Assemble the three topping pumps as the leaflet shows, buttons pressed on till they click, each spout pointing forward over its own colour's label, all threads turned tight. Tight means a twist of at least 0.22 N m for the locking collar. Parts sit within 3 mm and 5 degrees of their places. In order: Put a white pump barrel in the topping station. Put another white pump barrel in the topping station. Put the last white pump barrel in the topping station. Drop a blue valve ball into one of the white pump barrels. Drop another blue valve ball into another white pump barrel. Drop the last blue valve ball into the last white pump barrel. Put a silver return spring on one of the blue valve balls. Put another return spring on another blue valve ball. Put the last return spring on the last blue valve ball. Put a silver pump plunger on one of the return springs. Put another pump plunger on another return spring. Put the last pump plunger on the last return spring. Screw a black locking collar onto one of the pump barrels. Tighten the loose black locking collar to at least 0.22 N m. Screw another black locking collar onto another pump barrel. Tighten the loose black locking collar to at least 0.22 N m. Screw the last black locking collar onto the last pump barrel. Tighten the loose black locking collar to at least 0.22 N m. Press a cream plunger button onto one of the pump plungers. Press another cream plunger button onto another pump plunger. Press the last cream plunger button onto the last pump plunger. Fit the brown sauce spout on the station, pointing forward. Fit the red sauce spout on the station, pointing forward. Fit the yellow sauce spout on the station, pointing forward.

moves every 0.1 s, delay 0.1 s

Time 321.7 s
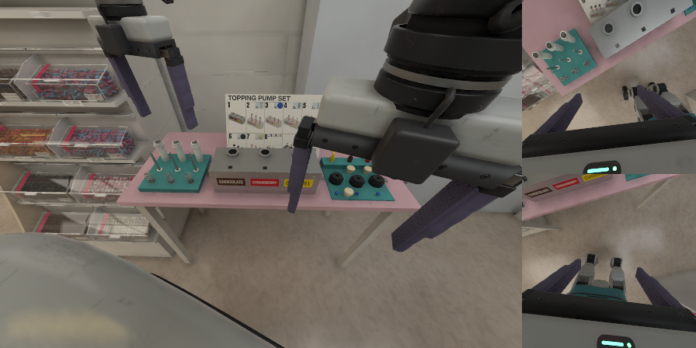C545 R530555282500600500591500460128e598499253 L449548342500600500591500459128e397488288 E524545

hold
B500500503
B500500510
B500500513
B501500509
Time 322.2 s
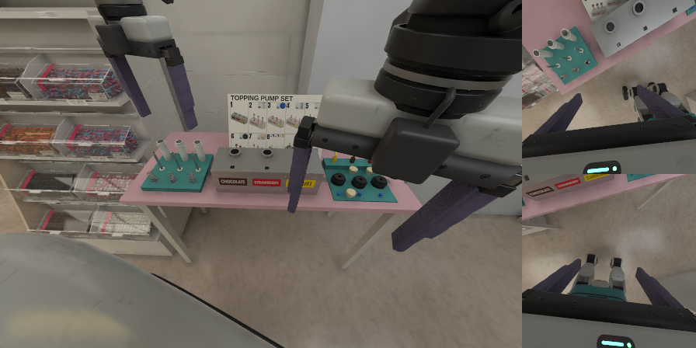C545 R530555282499600500591500460128e599499253 L449548342500600500591500459128e397488289 E524545

B507500508
B518500515
B531501527
B543502537
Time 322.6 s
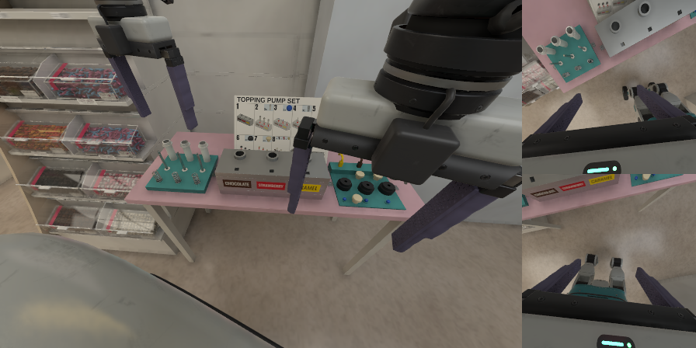C545 R530555282500600500591501460128e598499251 L449548342500600500591500459128e397488288 E524545

L499501502 B552502545
B558502551
B561503554
R499500501 L499501500 B562503554
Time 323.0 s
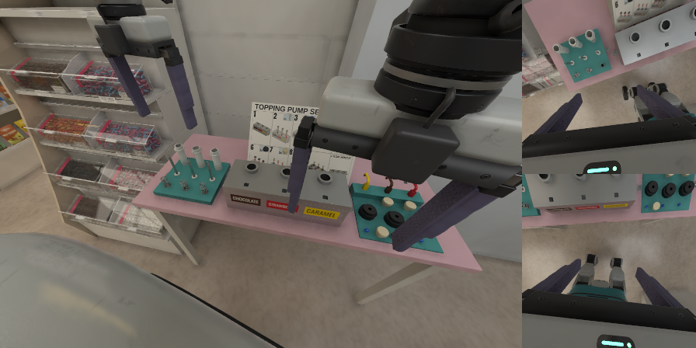C545 R530555282500600500591500460128e598499248 L448548342500600500591500459128e396488287 E524545

B560503553
B555503549
B547502542
L500499499 B537501533
